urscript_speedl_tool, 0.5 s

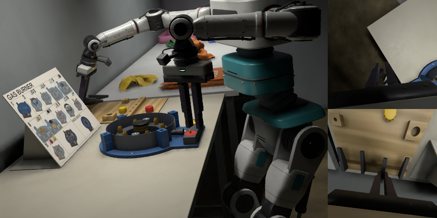R -436 503 2082, -36 93 9, -21 1 -98, 11. L 26 408 1249, 0 100 0, -83 0 56, 21. Base. Camera 587, -4 28 96, 99 14 0

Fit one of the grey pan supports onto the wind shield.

speedl(in_tool([0.080, 0.122, -0.142, 0.13, 0.03, 0.35]), a=5) # right
rq_move(255) # right
speedl(in_tool([0.000, 0.000, 0.000, 0.00, 0.00, 0.00]), a=5) # left
rq_move(214) # left
set_base([0.000, 0.000, 0.000])
